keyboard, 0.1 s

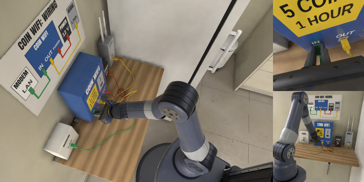R -171 929 384, -70 68 22, 30 0 95, 14. Camera 988, 3 87 49, 100 -4 0

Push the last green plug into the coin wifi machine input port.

> x6
